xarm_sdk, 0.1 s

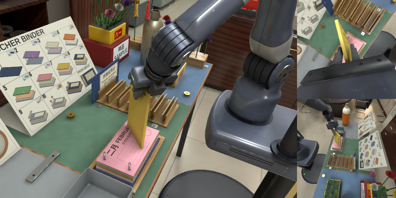R 365 239 224, 36 -33 -87, -66 -75 1, 26. Base. Camera 158 784 621, 26 -77 -58, -91 -40 11
arm.set_servo_cartesian([364.8, 239.1, 223.6, 179.6, -29.2, -41.4])
arm.set_gripper_position(200)
base.move(0.0, 0.0, 0.0)

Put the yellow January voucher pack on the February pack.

arm.set_servo_cartesian([359.4, 244.0, 220.2, 179.1, -44.7, -41.0])
